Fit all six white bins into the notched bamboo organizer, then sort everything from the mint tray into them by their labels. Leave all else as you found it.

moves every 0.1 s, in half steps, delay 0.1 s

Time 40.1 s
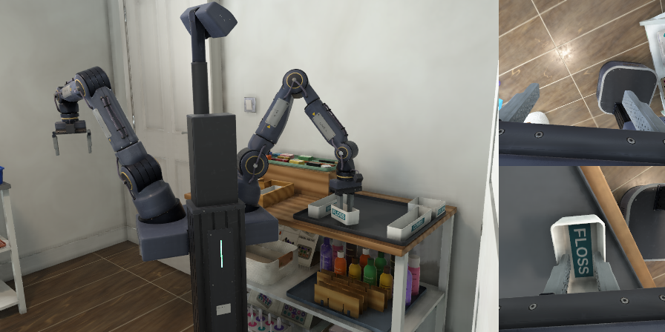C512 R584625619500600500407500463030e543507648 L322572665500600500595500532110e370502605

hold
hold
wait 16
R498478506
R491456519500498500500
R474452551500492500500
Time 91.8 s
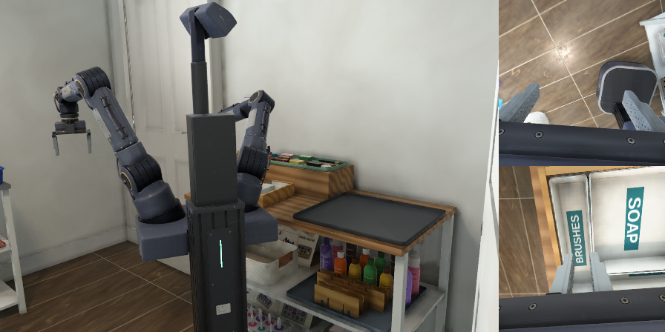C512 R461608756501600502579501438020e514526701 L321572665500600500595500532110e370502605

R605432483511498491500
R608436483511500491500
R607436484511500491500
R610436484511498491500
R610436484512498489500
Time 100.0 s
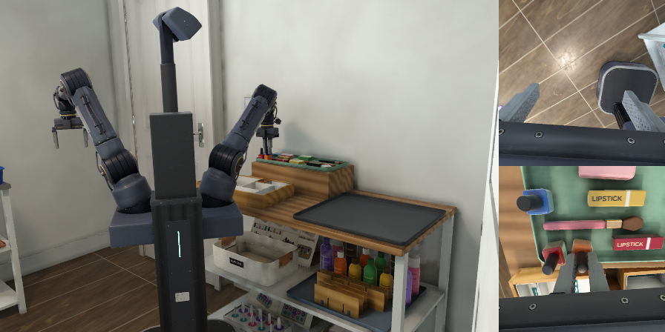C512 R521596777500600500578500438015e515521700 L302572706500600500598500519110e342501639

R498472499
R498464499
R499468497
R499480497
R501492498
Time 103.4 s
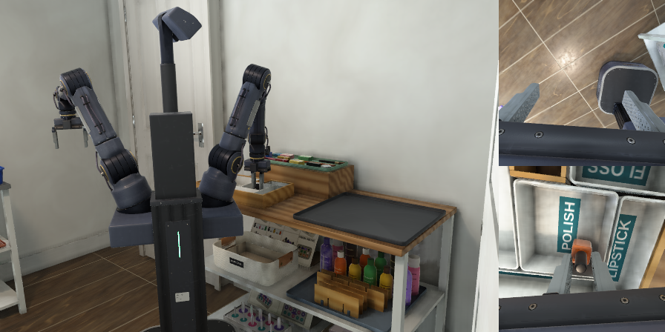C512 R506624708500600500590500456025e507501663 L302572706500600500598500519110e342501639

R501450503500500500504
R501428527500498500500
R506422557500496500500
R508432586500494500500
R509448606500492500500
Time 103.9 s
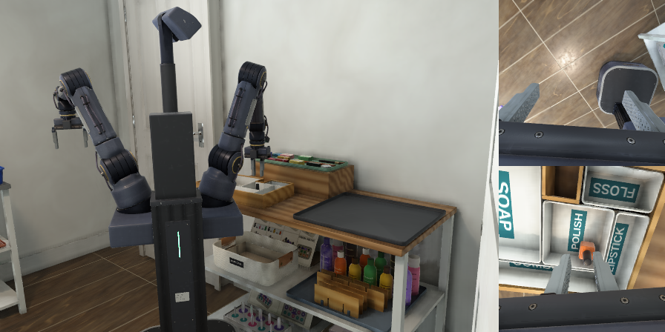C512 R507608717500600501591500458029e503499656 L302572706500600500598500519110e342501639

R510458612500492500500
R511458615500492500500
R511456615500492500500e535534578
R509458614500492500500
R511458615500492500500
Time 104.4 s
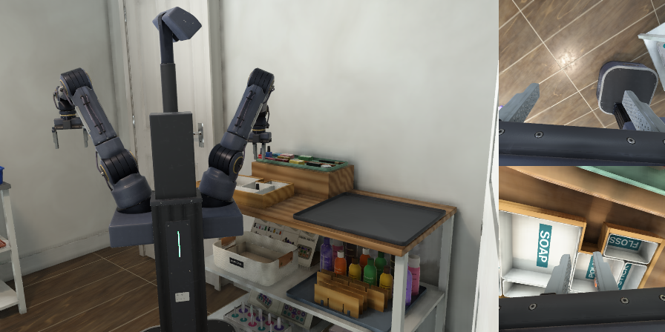C512 R510596748500600500593500464029e511505674 L302572706500600500598500519110e342501639

R510458612502492501500
R510456612503492499500
R509458606501492498500
R507468584501494498500
R506478557503496499500
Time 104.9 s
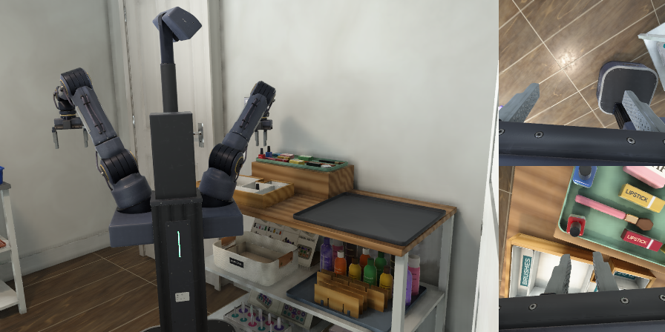C512 R512585777500600499596500471029e513518697 L302572706500600500598500519110e342501639

R505488529
hold
hold
hold
R501498498500500500500
R501502498
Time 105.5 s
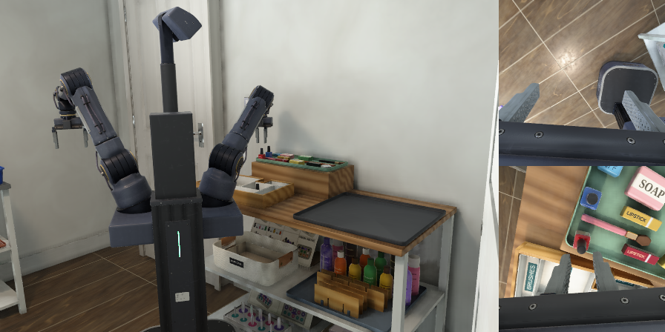C512 R513583783500600500596500473029e512523704 L302572706500600500598500519110e342501639

R499526497
R499550497
R499556497
R498548499500500500479
R501528498
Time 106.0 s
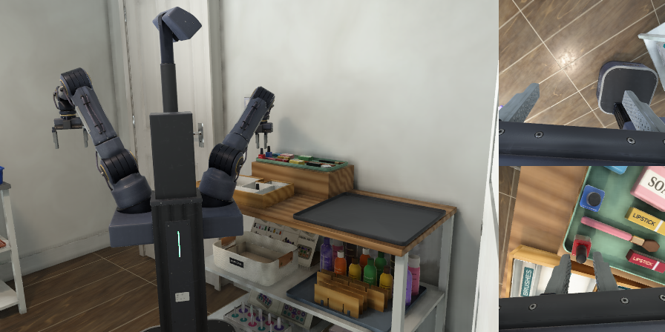C512 R513592783500600500596500473029e513524705 L302572706500600500598500519110e342501639

R501510498
hold
hold
hold
R499496497e506506499
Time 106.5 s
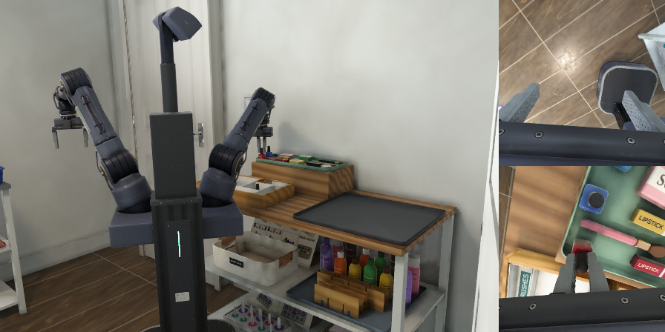C512 R513596783500600500596500473015e513525705 L302572706500600500598500519110e342501639

R499486497
R501472498
R498464499
R499468497
R499478497
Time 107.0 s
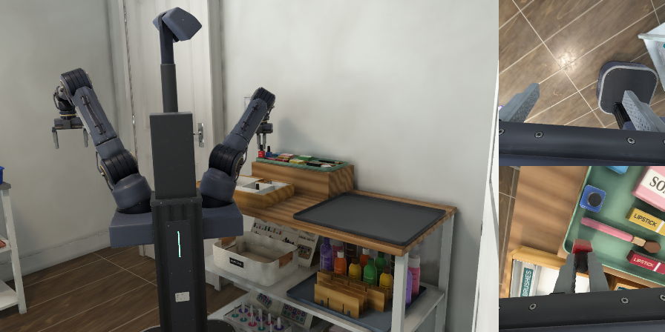C512 R513590783500600500596500473015e513525705 L302572706500600500598500519110e342502639

hold
hold
R501500498
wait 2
R494500472
R487504444
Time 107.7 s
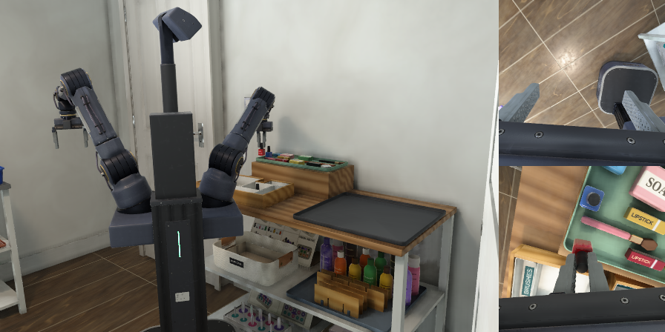C512 R513589783500600500596500473015e513524705 L302572706500600500598500519110e342502639

R480506410
R473510384500502500500
R470510370
R470510370
R469512369499502502500
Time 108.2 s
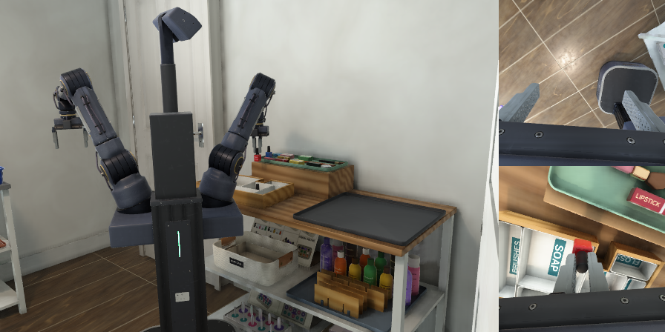C512 R506592755500600501596500472015e513510683 L302572706500600500598500519110e342502639

R470512370
R469512372
R470520378497502501500
R477554401
R488590435
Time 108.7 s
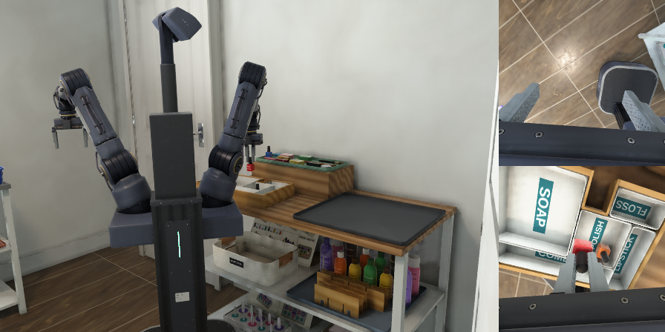C512 R498597722500600501595500470015e503499656 L302572706500600500598500519110e342502639

R495606468
R498600489
R499574497
R501546498503500499510
R501522498
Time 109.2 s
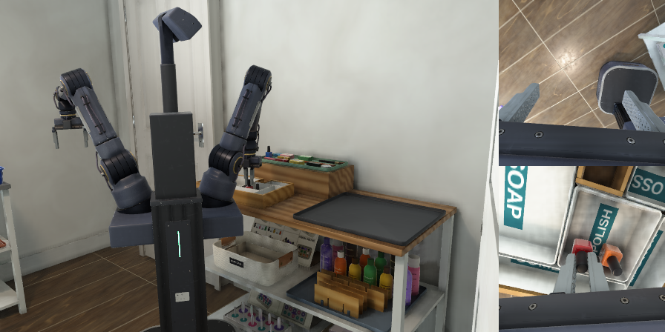C512 R497622716500600500595500470015e508502666 L302572706500600500598500519110e342502639

R499506497
R501500498
hold
hold
hold
hold
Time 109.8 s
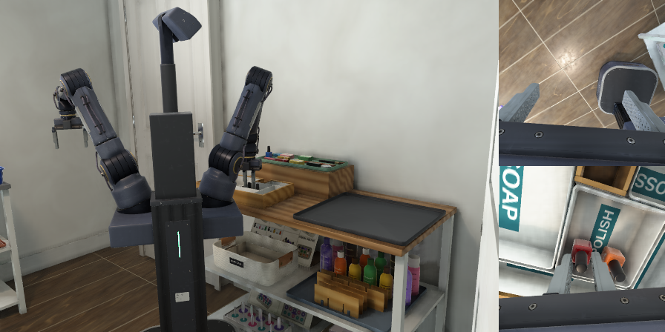C512 R497624716500600501595500470025e509503669 L302572706500600500598500519110e342502639

R501476498
R502450501500500500504
R505424515
R510410535
R522424569503500499500
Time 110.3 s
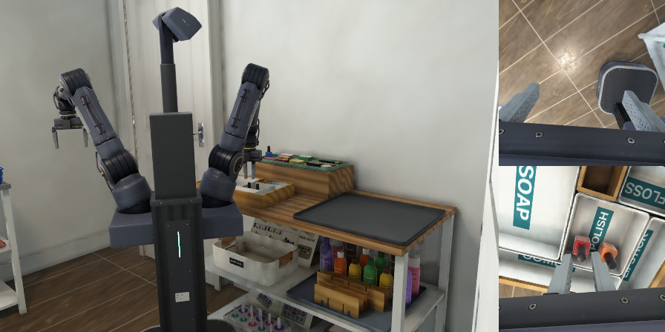C512 R497611718500600501595500470025e505500662 L302572706500600500598500519110e342502639

R532448597506500499500
R535462614506498499500
R537466615506498499500e535528571
R536468612506498499500e535534571
R538466613507500497500
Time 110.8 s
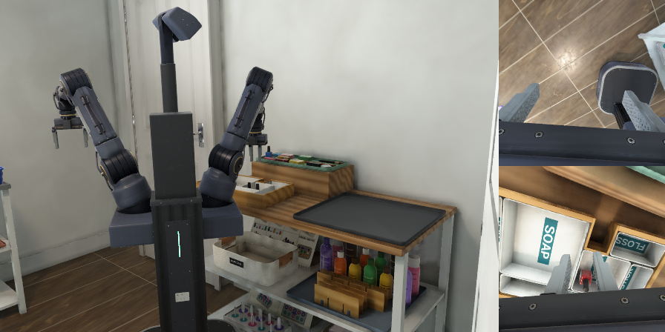C512 R506598746501600505596500471029e510504671 L302572706500600500598500519110e342502639

R535466611507500497500
R535466611507498497500
R536466612507498497500
R536466612507500497500
R534468606507500497500
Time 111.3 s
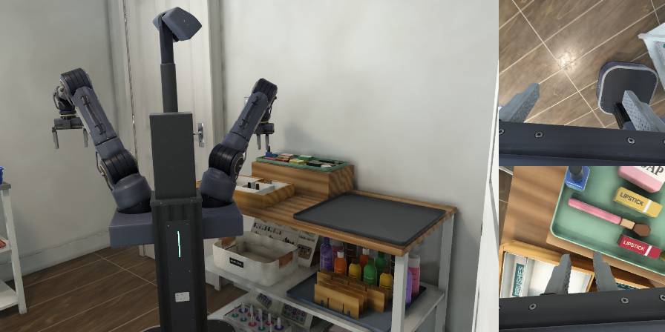C512 R516589776503600509596500472029e515515692 L302572706500600500598500519110e342502639

R531468602506498499500
R526474584506498499500
R520482561
R510488533504500498500
hold
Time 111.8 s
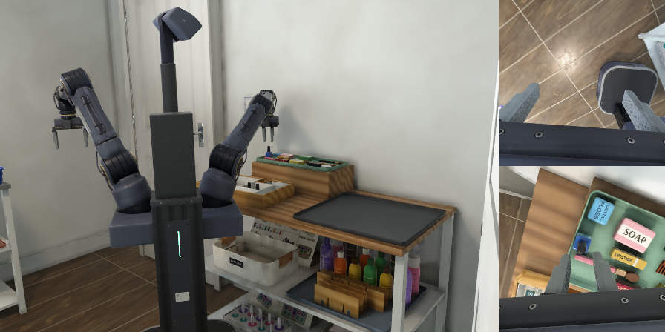C512 R523583799503599512596500473029e511531713 L302572706500600500598500519110e342501639

R500496500
R501498498
hold
R501500498
R499520497
R501546496
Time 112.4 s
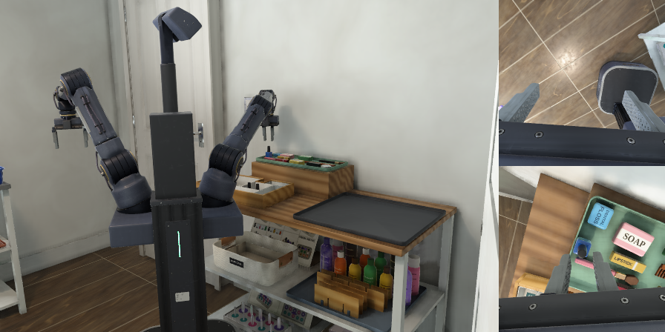C512 R523583799504599513596500473029e510533714 L302572706500600500598500519110e342501639

R502556497
R501550498502500501479
R499532497
R499512497500500500500
hold
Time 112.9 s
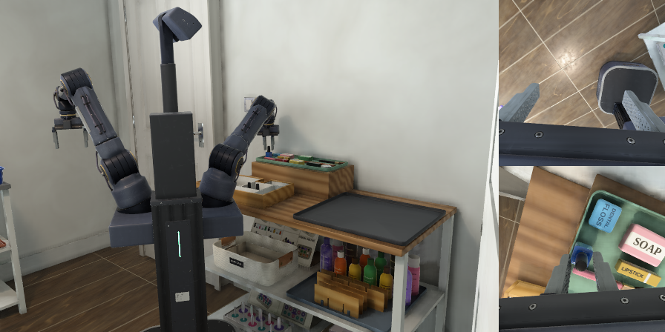C512 R523596799504599514596500473022e513534713 L302572706500600500598500519110e342501639

hold
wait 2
R499488497
R499474497
R499466497
R499466497e498502503
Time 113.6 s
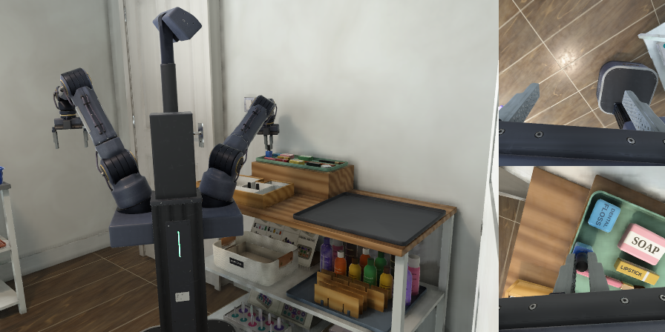C512 R523593799504599514596500473015e512533713 L302572706500600500598500519110e342501639

R500476500
R501490498
hold
hold
hold
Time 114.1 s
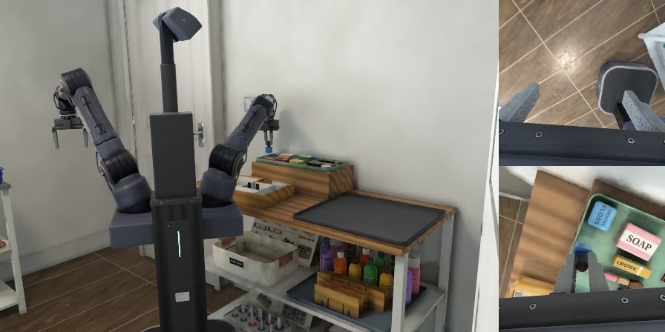C512 R523589799504599513596500473015e512533713 L302572706500600500598500519110e342502639

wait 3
R498498496
hold
hold
R501498498
R499498490
R493498467
R487496436
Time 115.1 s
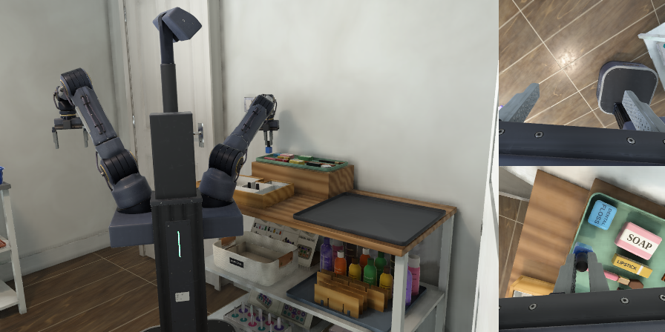C512 R523589798504599513596500473015e512532712 L302572706500600500598500519110e342502639

R483496402
R476498379500498500500
R474504368
R472510367499498502500
R474516373499498502500
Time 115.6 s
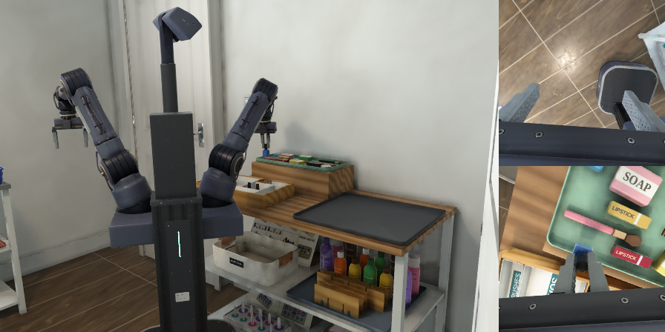C512 R518589773504599515596500474015e515513688 L302572706500600500598500519110e342502639

R474518373
R475518371497498501500
R475516371
R476516372497498501500
R479530383499496502500
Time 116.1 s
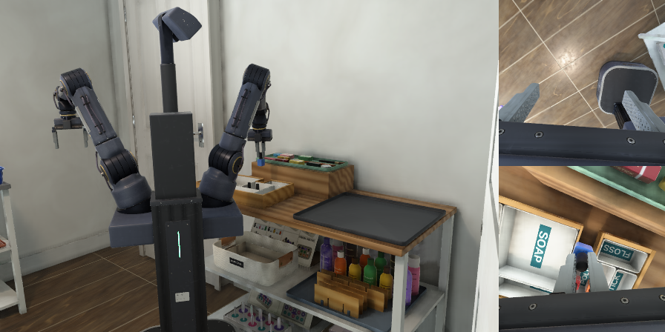C512 R510594738504599514597500475015e505500660 L302572706500600500598500519110e342502639

R483566412
R491596448
R497604479
R500594493
R501566498
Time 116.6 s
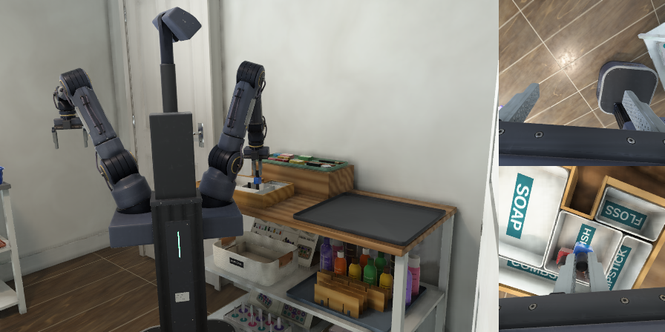C512 R506613719503599514597500477015e502499656 L302572706500600500598500519110e342502639

R499538497501500498510
R499516497
hold
R501500498
hold
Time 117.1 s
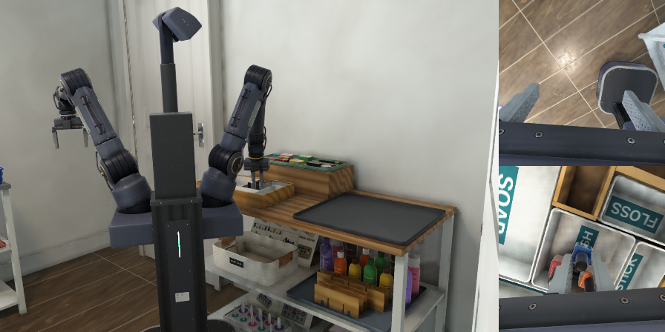C512 R506623719503599514597500477025e508502665 L302572706500600500598500519110e342502639

hold
hold
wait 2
R501470498
R502442504500502500540
R514420526499508502540
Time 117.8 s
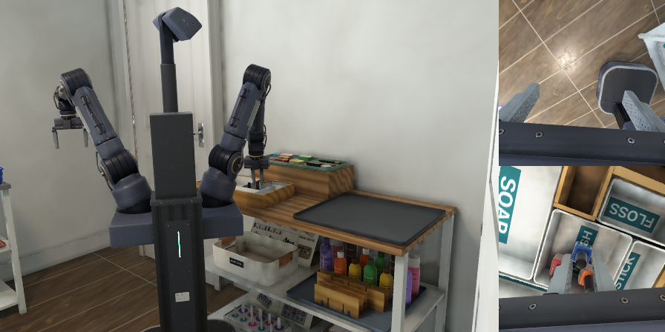C512 R507619719504599514597500476025e507501663 L302572706500600500598500519110e342502639

R531414554496512502540
R548434587493520503540
R560462609493526503540e552530575
R565478617493528503538
R566478618493528503500
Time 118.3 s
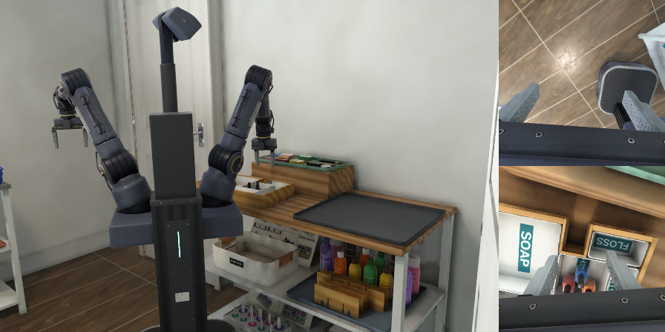C512 R518603740503600509592501460070e508502665 L302572706500600500598500519110e342502639

R563478615493526503500
R564478618494528501500
R558480608496526502500
R553480597496524502500
R547482586497520501500
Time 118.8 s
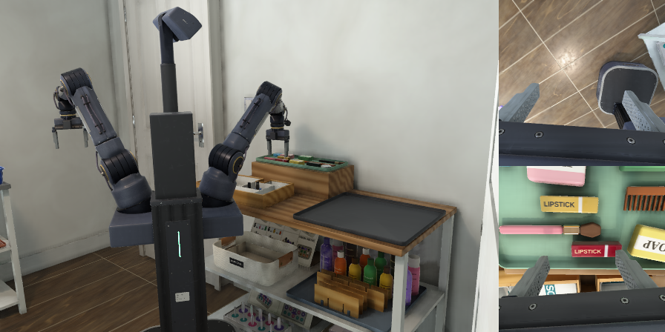C512 R535597770501600502579500439087e519518692 L302572706500600500598500519110e342501639

R536488569499516502500
R523492541500510500500
R511494517
hold
hold
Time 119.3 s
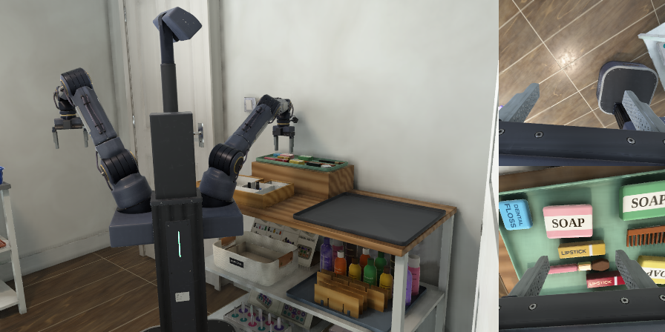C512 R542595783500600500572500431087e519533708 L303572706500600500598500519110e342501639

R499502497
R499522497
R499542497500498500500
R499546497
R498540499502500501477
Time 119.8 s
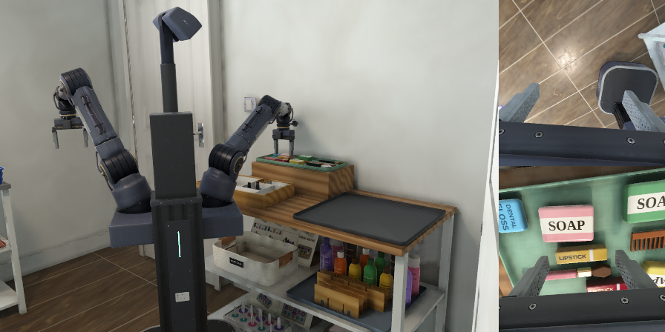C512 R542601783500600500573500432087e520533708 L302572706500600500598500519110e342501639

R500524500
R501508498500500500500e507510500
hold
R499498497
hold
